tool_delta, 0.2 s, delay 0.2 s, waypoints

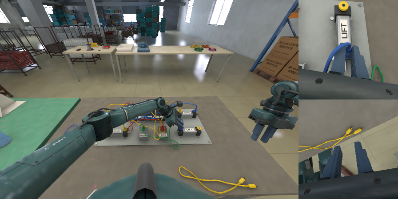R 461 385 222, -9 94 -33, 96 0 -28, 24. L 194 498 369, 69 71 -15, -21 0 -98, 11. Base. Head -2 39. Camera 586, 0 63 78, 100 0 0

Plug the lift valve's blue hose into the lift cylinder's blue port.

R503500501500500500500 L498499500500500499489 B499500500 E500500
